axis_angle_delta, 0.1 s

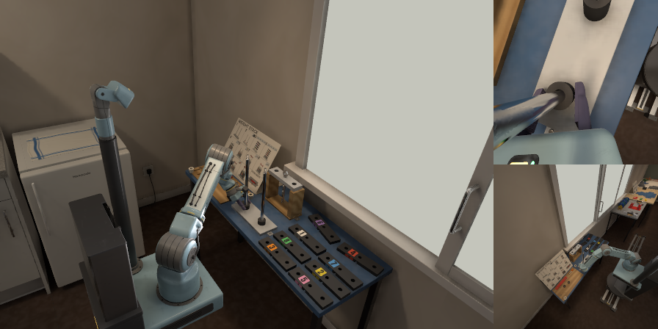R 541 316 35, 33 -56 -76, -86 -51 0, 47. Base. Camera -249 -862 1108, 48 72 -50, 84 -54 3

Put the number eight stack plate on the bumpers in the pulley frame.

position: -0.4 0.7 0.9; rotation: 0.49 0.87 0.02 0.1
base: 0.0 0.0 0.0
